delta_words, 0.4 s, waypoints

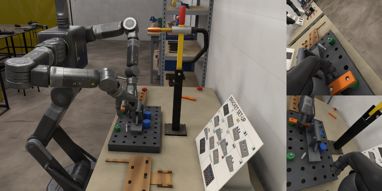R -77 499 971, 0 100 1, 69 -1 72, 42, tips 15 18 124, 24 75 125, 6 75 125, -10 40 66, -22 39 59. L -86 631 1307, 1 100 -2, 8 2 100, 38, tips 15 -20 124, 24 -73 126, 6 -73 125, -10 -40 65, -22 -39 60. Base. Camera 670, 0 39 92, 100 0 0

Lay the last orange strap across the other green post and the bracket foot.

R right 0t500500500m500500500r500500500l500500500 L up 36 away 17 close 2t500499500i500501500m500501500r500500501l500500500 B500500500
